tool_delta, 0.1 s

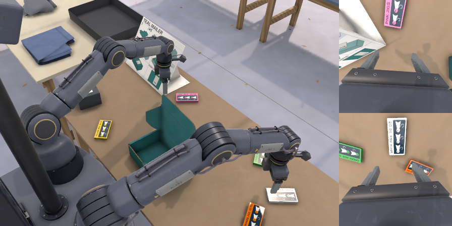R 363 988 638, 0 100 0, 5 0 -100, 85. L -27 988 1165, 0 100 1, 8 1 -100, 85. Base. Camera 1098, 0 71 70, 100 0 0

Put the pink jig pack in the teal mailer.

R503498504500499500500 L503499503500499500500 B537499483
